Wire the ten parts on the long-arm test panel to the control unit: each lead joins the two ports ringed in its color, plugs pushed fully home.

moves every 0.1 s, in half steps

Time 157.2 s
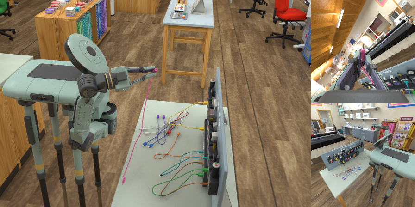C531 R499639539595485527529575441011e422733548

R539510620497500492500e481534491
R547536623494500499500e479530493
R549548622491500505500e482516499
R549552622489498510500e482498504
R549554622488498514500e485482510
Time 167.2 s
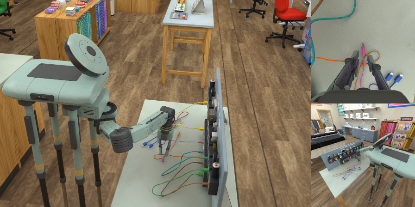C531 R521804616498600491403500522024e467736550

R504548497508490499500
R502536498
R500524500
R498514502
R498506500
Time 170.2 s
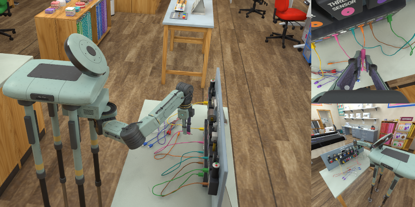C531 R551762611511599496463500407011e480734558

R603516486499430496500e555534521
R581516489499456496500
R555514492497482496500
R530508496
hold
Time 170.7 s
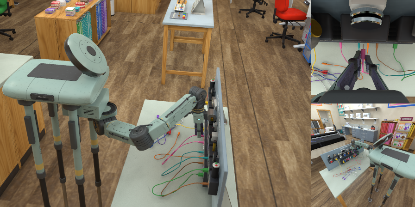C531 R566765609513599498489499401011e490739562

hold
hold
R502500500
R506502497502500500500
R508502497
R510500497
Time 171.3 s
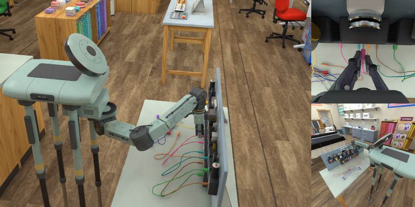C531 R567765608514599499489500401011e490740562

R512500498
R512500498
R514500498500500500500
R514502498
R514502498
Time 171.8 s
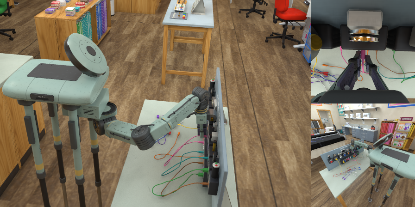C531 R570765608513599499489500401011e492740564

R514502498
R518502498
R520502497
R522502497
R522502497
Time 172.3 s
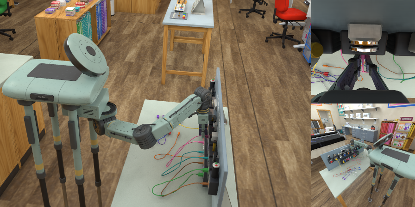C531 R572765608511599499489500401011e494740565

R524502497
R526504496
R528504496
R502504500500500498500
R502504500499502496500
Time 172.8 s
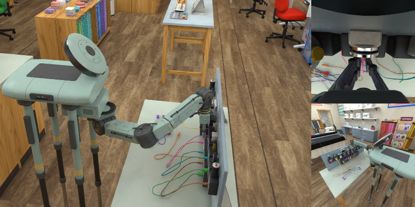C531 R573764607510599499490500401011e495740566

hold
hold
R504502499500500498500
hold
R504502499499500496500
R502502500e491492495
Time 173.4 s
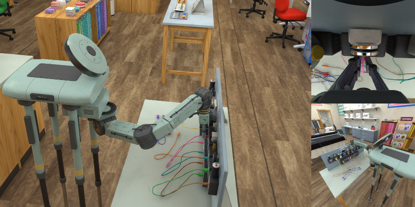C531 R572765607512599499490500401011e494740566

R500502500e489490495
Re492490497
hold
hold
R500502500500502500513
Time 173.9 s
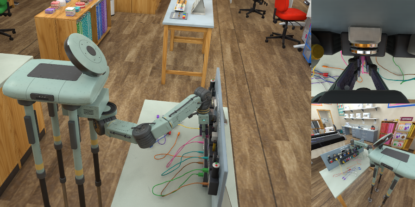C531 R572765607513599499490500401011e493738565

hold
R500502500500500500500
hold
hold
hold
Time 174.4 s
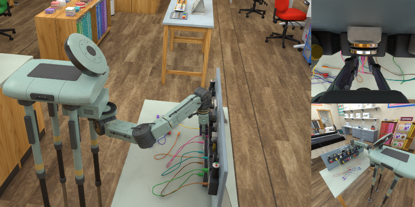C531 R572765607513599499489500401024e493738565

R468494504
R433486511
R400482522500496500500e447490465
R386484536500488500500e441486466
R392490549500458500500e444480474
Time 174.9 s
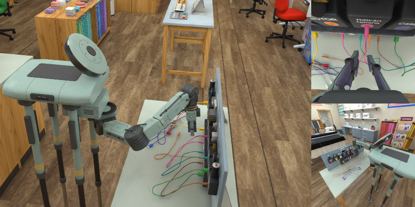C531 R557762611514599499491500400024e483737558

R403496560500426502500e465496481
R414502566500408502500e478498489
R423508571500404502500e499510496
R430512576500402502500e519516503
R437516582500404502500e526506513
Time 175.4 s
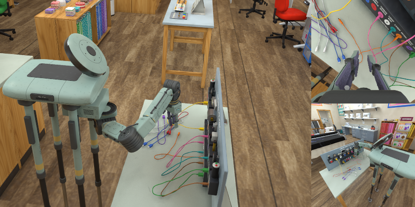C531 R533762628512599507558499419024e478737555

R441518585500402502500e541510520
R441518587500402502500e561524530
R443518587500402502500e555506535
R443518587500402502500e556500543
R445516584500406502500e568510553
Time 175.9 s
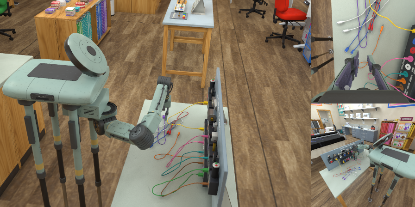C531 R518767650501599513600499495024e491738564

R445520584502404502500e580526566
R445522584502404502500e570510571
R445524582500406502500e561496576
R447530580500406500500e562504584
R450540576502406500500e568530594
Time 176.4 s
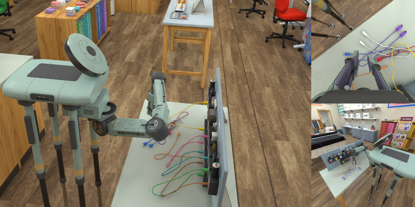C531 R502774674489599507561501580024e510741584

R455554567502406502500e555526587
R462568560500408502500e541518579
R472586544500422500500e535536562
R482600529502442500500e528556543
R491590511502468500500e516552516
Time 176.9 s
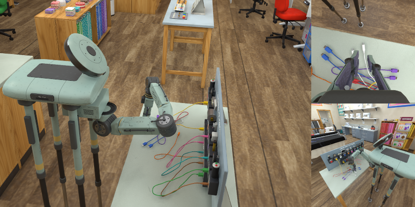C531 R493794688486599498491501600024e522750603

R496566503e506534499
R500534500e502520498
Re500506498
hold
hold
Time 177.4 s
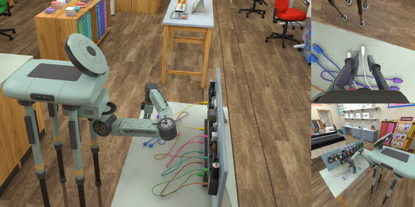C531 R492803689486599498486500599024e523755603

R498522498502498500500
R496542499
R496546499
R498536500
R500524500
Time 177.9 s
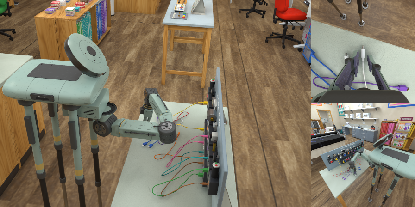C531 R492811689487599498485500599024e523760603

R500514500
hold
hold
R502504500500500502476
hold
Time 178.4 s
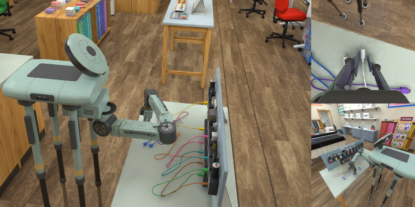C531 R491812688487599498485500599024e523761603

hold
hold
R500504502
hold
hold
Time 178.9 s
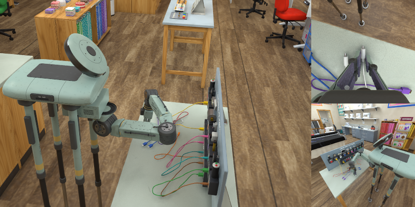C531 R492813688486599498485500599011e523761602

hold
hold
hold
R498470500500502500500e498478500
R500432502500506500500e496456501
R502396502500516500500e492440501
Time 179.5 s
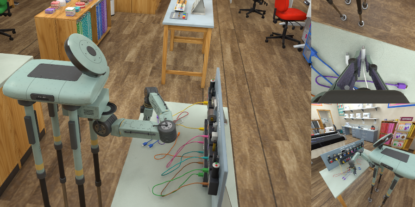C531 R492806688486599499487500599011e523757603

R504374501500526500500e488430500
R508366503500534502500e482424499
R511364505500540502500e478422499
R513362508504542501500e473424496
R516362510510542501500e470430490
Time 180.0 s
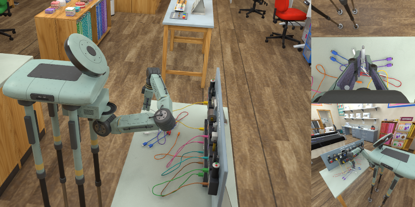C531 R494771690487599505518498598011e517737602

R518366512523540503500e468448476
R520362513533542504500e469464464
R522362513543542506500e470478456
R520360513550540509500e473490453
R520362513554538511500e485506464
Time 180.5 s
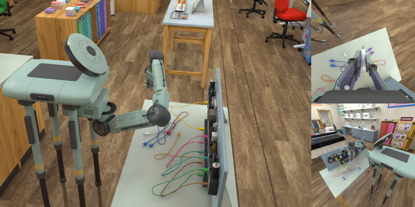C531 R499735693490591539553471580011e509728593

R520360513555538515500e501520482
R522360513555536519500e500516486
R522360513556534523500e493508481
R520358513556532525500e489502479
R520358513556528528500e490498483
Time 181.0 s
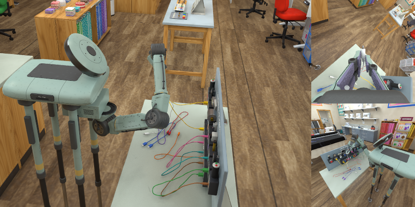C531 R504698696496560580580454539011e508729588

R522360513557524530500e492498489
R524356511559524532500e495498493
R521356509557520532500e496494499
R519356509555516535500e494488503
R521356509554512537500e493478511
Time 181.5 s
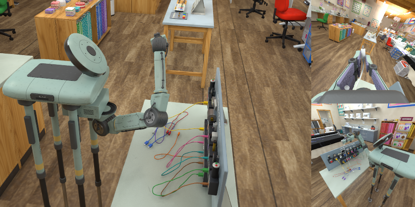C531 R510661699502515599595470502011e506726588

R521370505546508538500e489474512
R514424488530508540500
R506486471512506541500
R503536465497506535500
R504564469486504528500
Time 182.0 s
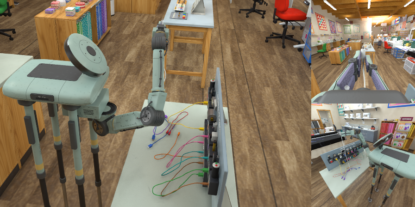C531 R512647695508497600600505492011e502724584

R505570475481502523500e481514462
R506570473477504523500
R510570470475506524500
R514576468473506526500
R524596456466510531500e493518479
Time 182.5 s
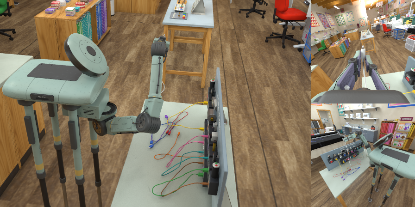C531 R514667688511519598596524484011e497728575

R533612445461516538500e488516475
R538620438457520538500e474506469
R538618438457522536500e479506477
R542618436457526536500e488508484
R543618435456530534500
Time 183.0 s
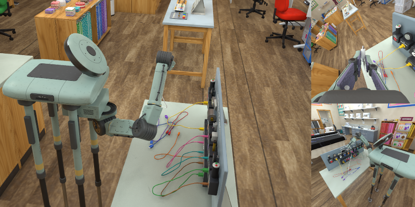C531 R524698672515557581578544455011e493732568

R540616436456532530500
R538618436455532526500e467484482
R540616438457534524500e466480487
R542616436457536522500e468478490
R539614434456538518500
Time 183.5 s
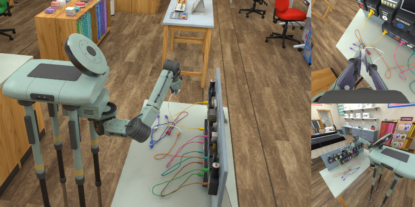C531 R535729654517587547548535419011e485729564

R539614434456540516500e500498500
R540614436459540512500e508506503
R543618435461540509500e502498502
R543614435469542506500e496496499
R544610441480540503500e497508494
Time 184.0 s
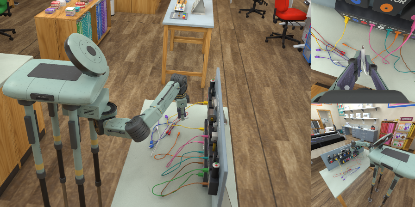C531 R546760637516598508511506401011e485728564

R553614446488536500500e505524491
R559612457496528499500e515536492
R562608469500518498500e526544496
R564602479502510498500e530550500
R553578491e529542504
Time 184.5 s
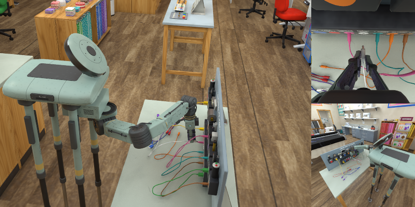C531 R561790626516599498487500401011e489738562

R540554496e523530507
R522528501
hold
hold
hold
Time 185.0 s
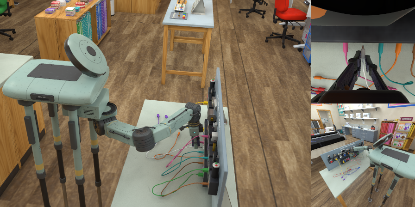C531 R567797625517599499487501401011e492742563

hold
R500500500
R502498500498502502500
R504498499498504502500
R508498501498504502500
R510498499
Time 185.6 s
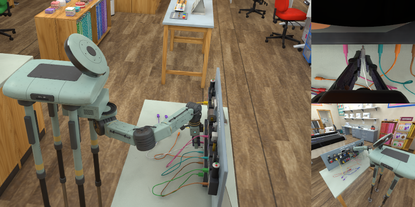C531 R568797625515599497485500401011e493742564

R512498498
R512500498
R512500498
R514500498
R516500498
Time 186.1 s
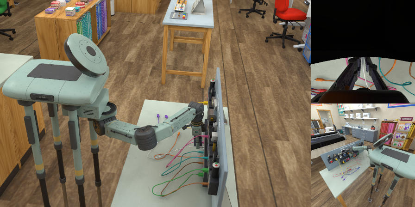C531 R570797625514599497485499401011e495742565

R518502498
R522502497
R523502495
R525502494
R525500494
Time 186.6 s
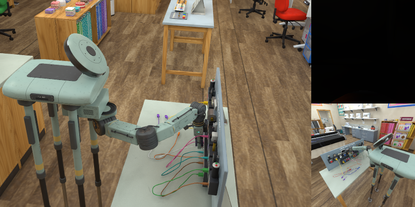C531 R572797625513599497485499401011e497743567

R526500496
R528502496
R502502500500502498500
hold
hold
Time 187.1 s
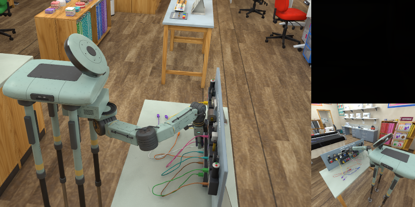C531 R572797625514599498486500401011e496743566

hold
hold
hold
R500500500500500500500
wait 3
R500500500500500500513
hold
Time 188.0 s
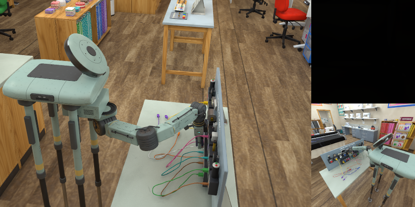C531 R572797625513599498486499401013e497743566

hold
hold
hold
hold
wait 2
R474480504499502496500
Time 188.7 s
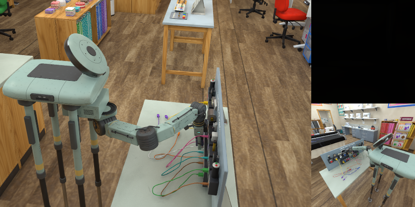C531 R572797625514599498486500401024e497743566

R448456507
R427430510500498498500e457460480
R415412512500492500476e451454483
R416402520500468500500e456460486
R422398531498440502500
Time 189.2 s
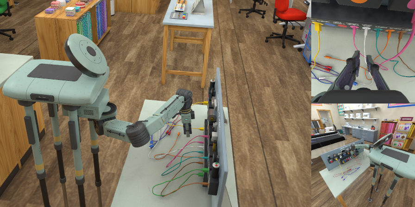C531 R552775629517599500501499400015e485734561

R436418563498426502500
R449446596498422502500e539494531
R464478620498420502500e562500550
R474504629498420502500e575510562
R481548612498422502500e574536552
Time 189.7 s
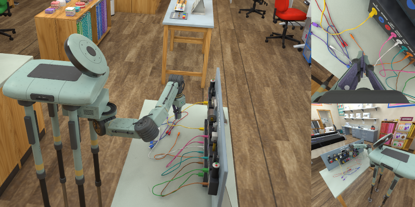C531 R541767656513599508566498425000e496733571

R486584589500420500500e564560538
R491614554500422500500e546584512
R497626525500432500500e530594496
R510626517502456502500e522582499
R524610525502482502524e522560511
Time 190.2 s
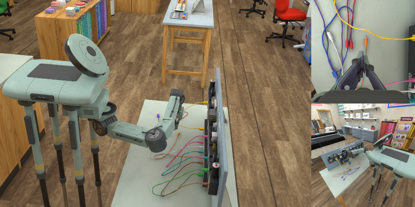C531 R541798667505599513596499472000e507752575

R533566534
R536524537
R523502523500502498500
R509498509
R502498500
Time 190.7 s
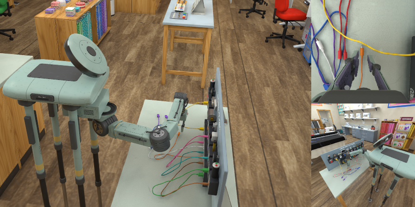C531 R546803674506599513596498472024e513756582

hold
hold
hold
R496520501500500502500
R494540501501502504500
R496546501
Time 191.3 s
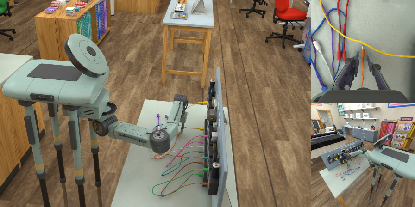C531 R546809674504599513596500471024e513759581

R498536500
R498522500e500504500
R500514500
hold
hold
R500504500500500500476
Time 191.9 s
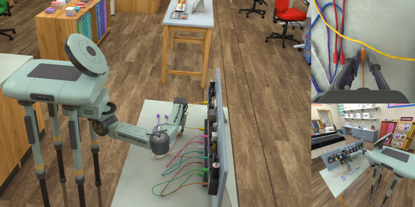C531 R546812674504599514596500471024e513761581

hold
hold
hold
hold
hold
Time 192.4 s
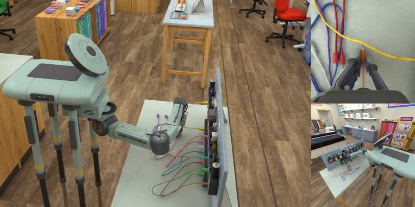C531 R545813674504599514596500471011e513761581

hold
hold
hold
hold
R502474500
R502442500500502500500
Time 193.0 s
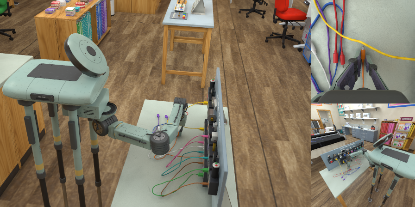C531 R546811674504599514596500471011e513760581

R500404498500510500500e497448506
R499382496500520500500e493430509
R502370486500542500500e484420504
R502372473500562500500e473418496
R505382449500572500500e461424483
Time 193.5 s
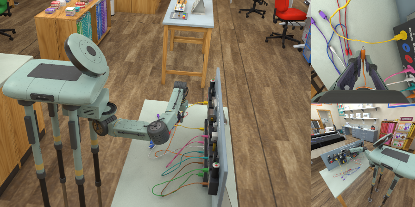C531 R546781671508599512583500445011e509743581

R506394426500576500500e449430471
R511424404500574500500e439448454
R516450387500572500500e434462449
R532470382500572500500e439474454
R551482388500572500500e455482470
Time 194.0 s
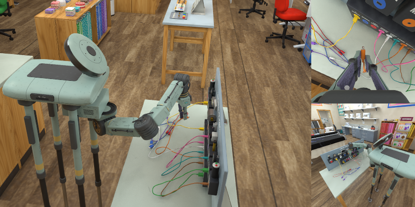C531 R549763648514599506535500406011e494730570

R575500413500566500500e485486496
R589512441498558498500e512492516
R580518469498536498500e526498525
R557514488498514498500
R532508496500504498500
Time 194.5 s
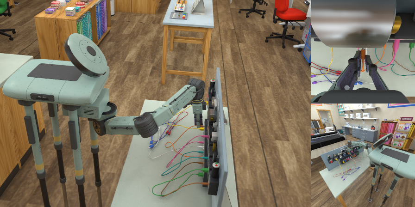C531 R568764630515599498488500401011e496728573

R510504501
hold
hold
hold
hold
R500500502
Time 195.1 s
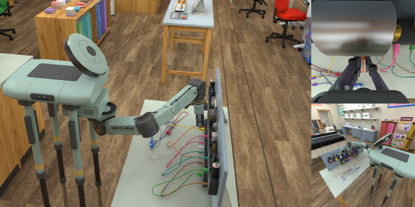C531 R570764630516599498487500401011e496729573

R502500502
hold
hold
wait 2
R504502499
R508502499
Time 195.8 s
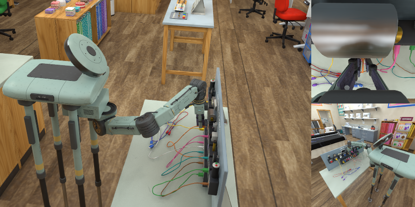C531 R571764630516599498487500401011e496729574

R510500499
R512500498
R512500498
R512500498
R514500498
